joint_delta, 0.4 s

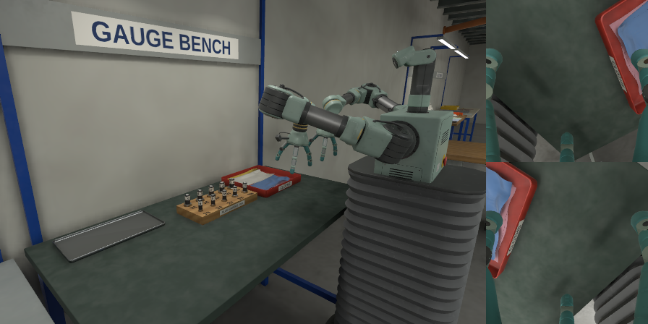R joints 116 36 -107 122 -109 92 56, 437 -142 1042, 16 0 -99, -99 0 -16, 142, tips 0 -82 147, 71 41 147, -71 41 147. L joints 114 33 -104 121 -111 94 58, 437 119 1043, 16 -1 -99, 99 0 16, 142, tips 0 82 147, 72 -41 147, -72 -41 147. Torso joints 373. Base. Camera -187 1149 1372, 64 -72 -26, -75 -66 0

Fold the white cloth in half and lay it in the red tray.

R513518523563539527528499i501500500m499500500 L511519526567539524533500t500500500i500500500m500500500 B500500500
